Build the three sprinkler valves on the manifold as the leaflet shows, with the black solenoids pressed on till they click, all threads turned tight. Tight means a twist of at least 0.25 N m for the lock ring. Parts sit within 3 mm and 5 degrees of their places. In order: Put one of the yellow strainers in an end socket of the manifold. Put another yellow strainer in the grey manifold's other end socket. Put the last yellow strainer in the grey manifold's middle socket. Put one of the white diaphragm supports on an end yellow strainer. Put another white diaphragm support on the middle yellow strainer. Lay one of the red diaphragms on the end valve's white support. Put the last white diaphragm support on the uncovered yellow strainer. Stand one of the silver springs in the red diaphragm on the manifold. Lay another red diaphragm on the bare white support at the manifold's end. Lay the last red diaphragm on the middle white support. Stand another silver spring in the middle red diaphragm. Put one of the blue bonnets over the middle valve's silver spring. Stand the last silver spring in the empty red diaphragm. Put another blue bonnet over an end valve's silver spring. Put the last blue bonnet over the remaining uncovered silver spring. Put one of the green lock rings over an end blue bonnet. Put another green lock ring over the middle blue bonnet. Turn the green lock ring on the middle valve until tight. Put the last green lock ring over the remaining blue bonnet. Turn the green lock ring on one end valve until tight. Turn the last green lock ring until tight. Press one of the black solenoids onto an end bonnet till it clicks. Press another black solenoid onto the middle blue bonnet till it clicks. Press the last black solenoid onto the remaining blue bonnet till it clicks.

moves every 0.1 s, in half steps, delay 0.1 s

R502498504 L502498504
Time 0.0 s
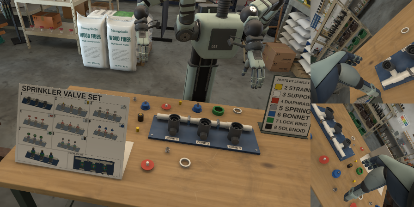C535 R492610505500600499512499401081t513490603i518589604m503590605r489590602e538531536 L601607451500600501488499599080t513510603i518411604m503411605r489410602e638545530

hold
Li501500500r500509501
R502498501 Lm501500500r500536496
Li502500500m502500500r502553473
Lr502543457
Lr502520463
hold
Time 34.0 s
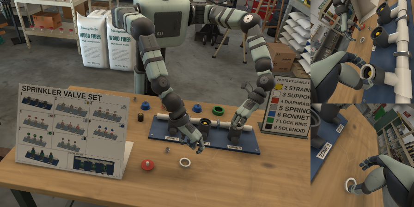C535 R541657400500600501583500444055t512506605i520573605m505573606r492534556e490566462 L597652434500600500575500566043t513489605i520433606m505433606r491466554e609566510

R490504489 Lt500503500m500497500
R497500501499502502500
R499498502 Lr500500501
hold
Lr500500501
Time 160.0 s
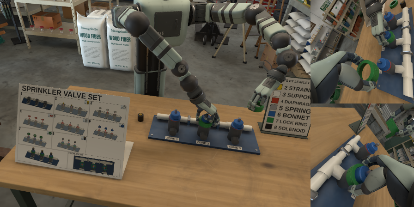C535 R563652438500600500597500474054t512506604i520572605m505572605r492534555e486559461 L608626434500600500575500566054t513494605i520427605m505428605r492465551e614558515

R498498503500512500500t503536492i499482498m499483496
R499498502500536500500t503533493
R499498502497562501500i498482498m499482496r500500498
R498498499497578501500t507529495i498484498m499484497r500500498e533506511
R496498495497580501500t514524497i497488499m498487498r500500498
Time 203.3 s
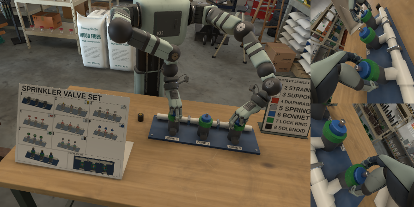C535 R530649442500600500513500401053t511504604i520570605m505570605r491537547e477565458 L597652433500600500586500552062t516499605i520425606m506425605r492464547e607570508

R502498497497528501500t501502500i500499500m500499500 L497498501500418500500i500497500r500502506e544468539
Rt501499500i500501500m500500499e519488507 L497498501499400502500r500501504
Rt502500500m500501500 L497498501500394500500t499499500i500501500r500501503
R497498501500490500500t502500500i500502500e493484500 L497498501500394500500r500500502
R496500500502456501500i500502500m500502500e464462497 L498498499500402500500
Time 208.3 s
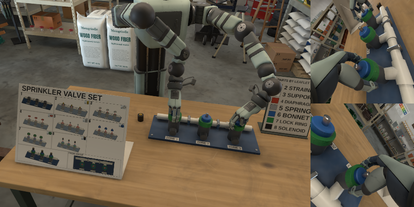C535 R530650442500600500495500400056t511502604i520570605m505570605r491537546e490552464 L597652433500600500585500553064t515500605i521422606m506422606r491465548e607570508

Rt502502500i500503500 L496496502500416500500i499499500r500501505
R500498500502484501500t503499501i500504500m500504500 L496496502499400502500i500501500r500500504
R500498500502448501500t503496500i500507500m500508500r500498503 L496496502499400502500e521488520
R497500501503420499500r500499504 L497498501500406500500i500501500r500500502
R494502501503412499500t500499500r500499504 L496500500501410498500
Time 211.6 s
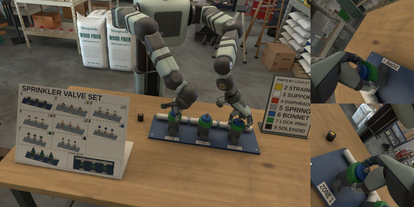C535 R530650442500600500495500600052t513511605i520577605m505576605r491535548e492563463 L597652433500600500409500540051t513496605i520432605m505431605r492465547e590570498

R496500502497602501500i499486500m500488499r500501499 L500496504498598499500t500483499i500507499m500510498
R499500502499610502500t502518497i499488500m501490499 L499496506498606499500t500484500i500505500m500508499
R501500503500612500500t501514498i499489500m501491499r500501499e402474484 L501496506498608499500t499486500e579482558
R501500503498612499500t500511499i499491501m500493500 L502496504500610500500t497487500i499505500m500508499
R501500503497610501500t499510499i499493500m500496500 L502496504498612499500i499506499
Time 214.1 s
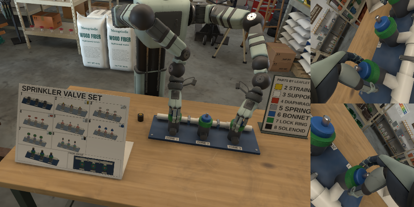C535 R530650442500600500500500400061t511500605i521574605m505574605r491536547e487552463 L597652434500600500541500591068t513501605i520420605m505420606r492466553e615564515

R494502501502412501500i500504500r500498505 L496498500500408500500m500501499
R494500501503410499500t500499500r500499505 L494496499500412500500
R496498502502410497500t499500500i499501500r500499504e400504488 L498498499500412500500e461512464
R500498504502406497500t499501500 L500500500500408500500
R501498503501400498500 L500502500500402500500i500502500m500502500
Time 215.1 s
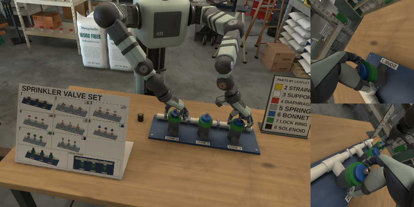C535 R529650441500600500598500521067t513499604i520579605m505579605r492534555e463553459 L596652433500600500407500538056t512496604i520427605m505427605r492466555e587571497

R504496505500392500500 Lt501482500i500509500m500509499r500500498
R501498506502392501500 Lt502467495i499514499m500515497
R500498504502392501500t500502500i500499500m500499500 Lt502465493i499514498m499516496r500500497
R501498503502394501500t500505500i500496500m500495500 Li499516498m499518496
R501496503500398500500t500505500i500495500 Lt501470494i499514498m500517496r500500498
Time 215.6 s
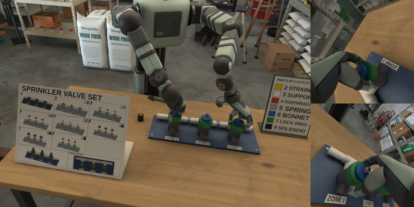C535 R530650442501600500533500595066t513500604i520579605m505579605r492534555e487561461 L596652433500600500407500538050t513493605i520432605m505429605r492466553e586571497

R500496504500434500500t500505500i501500500m501500500 Lt501475496i499512498m500514497r500500498
R498498503500476500500t500505500m501501500 Lt500480498i499508499m500511498r500500498
Rt500507500i500496500m500497499 Lt499484499i499505500m500508499r500500498
R494498501t501518499i499489501m500490499r500500498 Lt499488499i499503499m500506499r500499498
Rt502529495i499482500m500483498 Lt499490500i499502500m500505500r500499498
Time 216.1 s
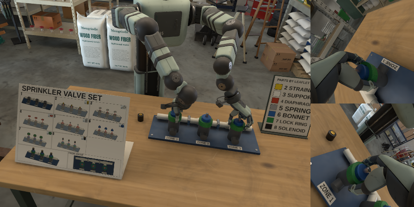C535 R530650442501600500493500600056t513509604i520578605m505577605r492534555e494564464 L597652433500600499407500538051t513495605i520432606m505430605r492466550e586571497

Rt502528494i499482500m500483498r500500497 Lm500505499
R499498502499520502500i499481499m500481497 L501498503500518500500r500499499
R499500502499560502500t501525494i499483499m500483497r500500498 L501498503501560498500t499485500i499505500m500507499r500499499e571482529
R499500502500594500500t501521496i498486499m500486498r500500498 L500498504501592498500t499479498i499508499m500510498r500499499
R499500502500608500500t501518497i498488500m500488499r500500498 L501498506500606500500t499477498
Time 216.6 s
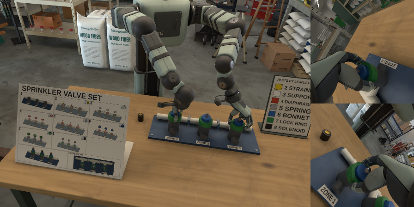C535 R530650442500600500522500598051t512511605i521575606m505575605r492534552e485560461 L596652433500600500422500563052t513496605i520432606m505430605r492464547e599567503

R500500500498610499500t501514498i498491500m500490499r500500498e403470483 L501498506500608500500i499508499m500510498
R502500501497610501500t501511499i498493500m501492500r500500498 L504498505498610499500t498479498i499507499
R502500501499610502500t500509499m501494500r500501498 L505498503498612499500t497481498
R502502501500610500500i498494500r500501498e423490500 L506498501498612499500
R503502499498608499500t500515498i498493500m500494499 L507498500498610499500t496482498i499507499m501509498
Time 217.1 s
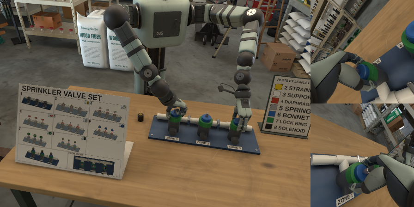C535 R529650442500600500595500532053t514508605i521574605m506574605r492534549e462553459 L596653434500600501512499599051t514495605i520432605m505430605r492464547e613563514

R503502499497608501500t500520497i499492500m500492499r500501499 L507498500498610499500
R503502499499600502500t500521497 L508498498497602501500t495483499i499506500m500508499
R504500498500578500500t500519498m500493499r500501499 L508498498497580501500t495484499
R505500496497560501500t500518498i498493500e522500499 L509498496498562499500t494485499i499506500m500507499
R505500496497554501500 L508498495498554499500
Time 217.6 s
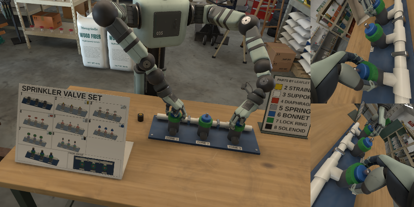C535 R529650443500600500585500448052t513508605i521573605m506573605r491536547e459551459 L596653434499600500584500554052t515495605i521431606m506429605r492464547e605572507

R505502496499558502500t501517498i498495500m500495500e531512495 L506498494498546499500t496491499i499505499m500506499
R505502496499570502500e551518496 L506498494498526499500t499498500i499501500m499502500
R503502495499582502500 L505498496t499501500i499500500m499500500
R503500495498588503500 Lt498501500
R503500495496592502500 Lt498501500i499500500m500499500
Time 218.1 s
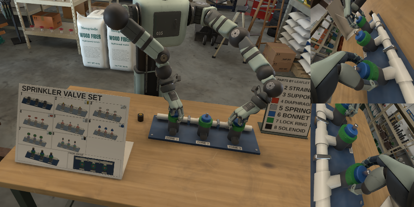C535 R529650443500600501537501407053t513506604i520572605m505571605r492536547e477553460 L597652434500600500595500530055t516496605i521428605m506428606r492464547e599581503

R503498495497578501500t501511500i500498500m500498500 L500498500500490500500t499501500
R500498496497544501500t501503500i500501500m500501500 L500498500500468500500t500504500i500498500m500497500
Rt502501500 L497498501500452500500t499506500i500493500m500493500r500501503
Rt502501500i500502500m500502500 L496496502500446500500t498504500i499493500r500502505
Ri500503500m500502500 L495496504500434500500t498501500i499496500m499497500r500502505e541458532
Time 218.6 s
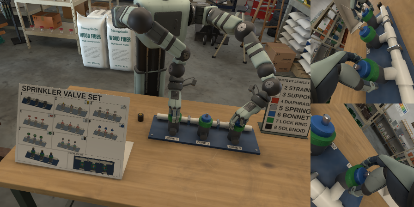C535 R530651442500600500493500400057t511502604i520572605m505571605r492536547e488556463 L597653433500600500584500554065t515500605i521422606m506422606r492465549e607570508

Rt502502500m500502500 L496496502500414500500r500501505
R500500500502480501500t503500501i500505500m500505500 L496496502500402500500i500501500
R500500500502442501500t503498501i500505500m500506500r500499503 L497498501499402502500r500500503e517488518
R496500502502416501500t502498501r500499504 L497498501498406499500
R493502503503410499500r500499504 L496498500500408500500
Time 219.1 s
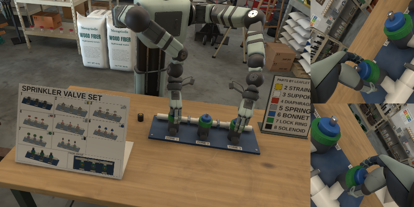C535 R530650442499600500521500402066t514499605i520578606m505578605r492535548e477553460 L597653434499600500517500598067t513500605i520421605m505421606r492466555e614563514

R496502502503412499500t499500500r500499505 L494496499500412500500t500501500
R499500502501408498500r500499504e426486499 L497500501500410500500t500497500i500503500m500503500e453516457
R501498503502400497500r500499504 L500502500500402500500t500494500i500504500m500504500
R501496503502394497500r500500502 L502500501500422500500t500491500i500504500m500505500
R499498502501390498500 L499498502500462500500t500502500i500504500m500505500
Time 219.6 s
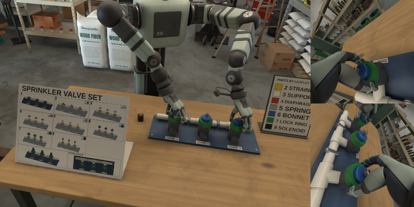C535 R530651442499600500588501452067t513499605i520578605m505579605r492533555e459551459 L597652434499600500437500578061t513497605i520424605m505424606r492466556e602566505

R502498501501388498500 Li500505500m500505500
R502498504501388498500 L502500501500498500500t501503500
R502498504501390498500 Lt500490500m500503499r500500499
R501498503501392498500 Lt501477499i499507500m500508498r500500498
R499498502503392499500 Lt502465494i499514499m500514497r500500497
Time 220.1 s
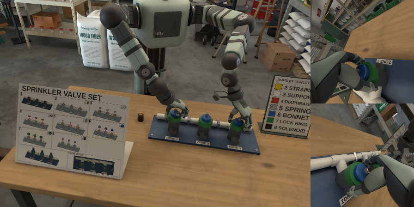C535 R530651442500600499586500552067t513499605i520578605m505579605r492534555e471555459 L597652433499600500430500571055t513497605i520429605m505429605r492466555e600566504

R499498502502392501500 Lt502463492i499515498m500516496
R501498503502392501500t500502500i500497500m500496500 Li499516497m500518495r500500498
R500496504502394501500t500506500i501500500m500495500 Lt501470494i499514498m500515497r500500498
R500496504500418500500t500509500m500495500 Lt500475496i499510499m500512498r500500498
R498498503500460500500t500502500i500498500m500498500 Lt500480498i499507500m500509499r500500498
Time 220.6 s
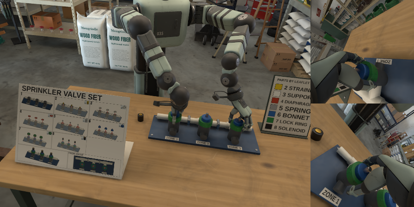C535 R530651442500600500503500600062t513503605i520579605m505577605r492534555e493564463 L596653433499600500430500571051t514495605i520432605m505430605r492466551e600566503

Rt500511500i499491500m500493499r500500498 Lt499485499i499504500m500506499r500500498
Rt501523498i499485500m500487498 Lt498489500i499503500m500505500r500500498
Rt502531495i499482500m500483497r500500497 Lt498491500i499502500m500504500r500499498
R498498499500510500500i499483500 L502498501501508498500t499489500i499503500m500506500
R497498501500548500500t502529492i499478498m501479496r500500498 L501498503501546498500t499484499i499505500m500508499
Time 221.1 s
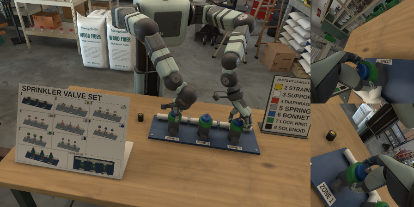C535 R530651442500600500493500600051t513511605i520576605m504574605r492534553e494565463 L597652433500600500430500572053t513496605i520431606m505430605r492466548e600566504

R497500501499588502500t502528493m501480496r500500498 L501498503500586500500t499477498i499508499m500510498r500499499
R497500501499606502500t502527493i498480498r500500498 L502498504500604500500t499476497e568492553
R498500499497612501500t503524495i498483499m500484497r500500498 L502498504498610499500t498477498r500499499
R498500499498612499500t503518497i498488499m499488498r500500498e403472485 L503498502498610499500t498480498
R500500500500612500500t502512499i498491500m499491499r500501498 L504498500498610499500t497482498i499506499m501509498
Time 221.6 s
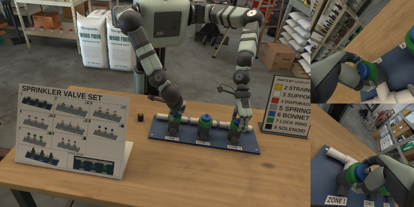C535 R530651442500600500569500572051t513509605i521573605m506572605r492534550e472555459 L596653434500600501505499600052t514495605i520431605m505430605r492464547e614564514

R500500500500612500500t501509499i498494500m500494500r500501498 L506498499498612499500t496484499i499506500m501508499
R500500500499606502500t500506500i499496500m500496500 L506498499498608499500t496484499i499505500
R500500500499584502500t499508500i499495500r500501499 L506498499497588501500t495485499m500507499
R502500501498562499500t500514499i499494500m500495500e478500501 L506498499498564499500
R502500501498554499500t501521498i499492500m500492499 L506498499498554499500t495484499i499507500
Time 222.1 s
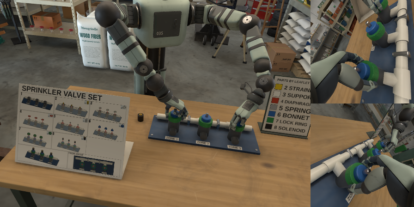C535 R530651442500600500599500490053t513506605i520572605m505571605r492535547e458551459 L596653434499600500582500557053t515495605i520430605m506430605r492464547e606571507

R503500499499554502500t501524497i499491500m500491499r500501500 L504498498498552499500t496486499i499506500
R503500499499568502500t502523497 L504498498498536499500t498494500i500503500m500503500
R503502499499586502500t502520498m500492499 Lt500501500i499500500m500501500
R503502499499592502500e563500501 Lt499501500i499500500m500499500
R504500498499590502500t502519498i499492500m500493499 L502498501500498500500t499501500i499500500
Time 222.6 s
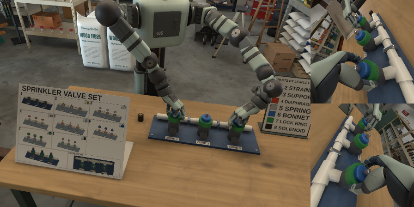C535 R529651442500600500572500431052t513507605i520571605m505570605r492536547e465550460 L597653433500600500595500530055t516496605i521428606m506428606r492464547e599581503

R504500498497586501500 L501500503500494500500t499501500i500499500m500499500
R504498498496574502500t502523497 L501500503500476500500t499503500i500498500m500498500
R504498498498562503500t502522497 L501498503500456500500t499506500i500493500m500493500r500501502
R502498497499556502500t503522498 L498496503500446500500t499504500i500494500r500501504
R502498497498550499500t503515499i499496499m500496499 L496496502499440502500t499502500m499496500r500501504
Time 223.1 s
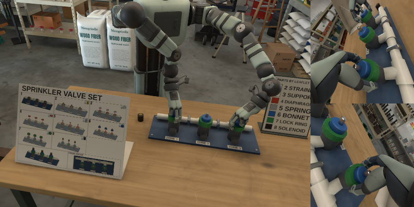C535 R529651442500600500512500401052t511505605i520570606m505569605r492536547e486553463 L597653433500600500586500551064t514500605i520423606m506423606r492465548e606571507

R502498497498530499500t502505500i500499500m500499500 L497498501499422502500t499500500r500501505e542468535
Rt501500500i500501500m500501500 L497498501500402500500r500501504
Rt502500500 L497498501500394500500t499499500r500501504
R500498500502490501500i500502500m500502500e489502495 L497498501500394500500r500500502
R500500500502456501500t502501501i500502500 L497498501500400500500
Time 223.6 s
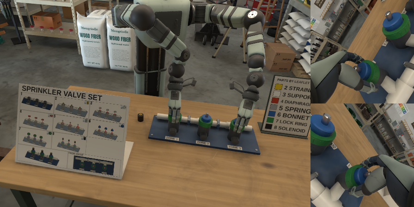C535 R530651442500600499495500400056t510501604i520570606m505570605r492536547e489554463 L597653434499600501519500598067t513501605i520421606m505421606r492467555e614563514

R497500501502424501500t502499501i500504500m500504500 L497498501500404500500e468508471
R494502501502410501500t501496500i500507500m500508500r500499503 L496498500500408500500t500497500i500503500m500504500
R494502501503410499500t500496500r500498505 L496500500500412500500t500493500i500507500
R496500502502410497500t500498500i500504500r500498506 L496500500498426499500t500496500i500509500m500504500
R498498503502404497500t500501500 L499498502498460499500t500501500i500504500m500505500
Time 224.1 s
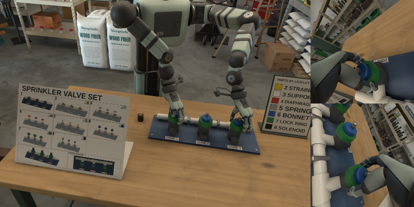C535 R530651442499600500561501420068t513497605i520578606m505578605r492535551e466550459 L597653434499600500438500579059t512497605i520425606m505425606r492466555e602566505

R501496503501398498500r500499503e441512497 L502500501500488500500t501501500i500499500m500502500
R503496502501394498500t500502500 L503500502t501490500i499502500m500504499r500500499
R502498504501392498500 Lt501476498i499510499m500509498r500500498
R501498503501390498500r500500501 Lt502464493i499516498m500515496r500500497
R499500502501390498500 Lt502464493i499515498m500515497
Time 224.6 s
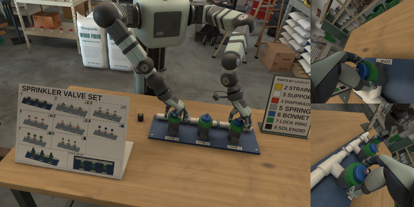C535 R530651442500600499600500504067t513499605i520579606m505578605r492533555e461552459 L596653434500600500430500571052t513495605i520430605m505429605r492466554e601567504

R499500502501390498500 Lt501466493i499516498m500516497r500500498
R501498503503392499500 Lt501472495i499513499m500513498r500500498
R501498503502392501500 Lt500477497i499510499m500511498r500500498
R501498503502392501500t500501500i500499500m501498500 L502498501t500481498i498508499m500508499r500500498
R501498503502392501500t500505500i500496500m501495500 Lt499484499i499506500m500507499r500500498
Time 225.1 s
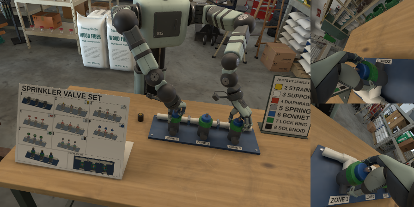C535 R530651442500600500547500588067t513499605i520579606m505578605r492534555e484560460 L596653434500600500430500571051t513495605i521431605m505430605r492466550e600567504

R500496504500404500500t500504500i500501500 Lt499486499i499505499m500505499r500499498
R498496503500442500500t500504500m500500501 Lt499487499i499504499r500499498
Rt500504500m500501500 Lt499486499
Rt500504500 Lt499485499i499505500m500506499r500499499
Rt500504500i500501500 Lt499484499i500506500
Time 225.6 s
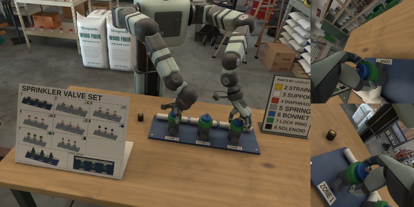C535 R530651442500600500493500600061t513505605i520580606m505578606r492534555e494565464 L596653434500600500430500571053t513495604i520430605m505429605r492465548e600567504

Rt500503500i500498500m500497500 Lr500499499
Rt500514499i500492501m500491500r500500498
Rt501526495i499485500m500485498
Rt502531492i499483500m500482497r500500497
R498498503
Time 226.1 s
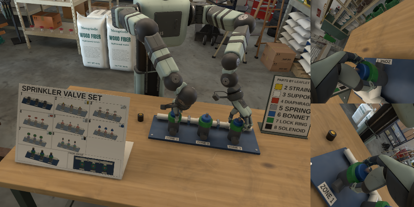C535 R530651442500600500493500600051t513512604i520577606m505576605r492534553e494565464 L596653434500600500430500571052t513495604i520431605m505429605r492464547e600567504

R498498503t502530491i499481498m500480496r500500498
Rt502526493i499484499m500482497r500500498
Rt502520496i499488500m500486498r500500498
R499498502500528500500t501513498i499492500m501491499r500500498 L502498501501528498500
R499500502500572500500t501509499i499494500m501493499r500500498 L502498501501572498500
R498500503500600500500t500506499i499496500m500494499r500501498 L501498503500600500500e570486555
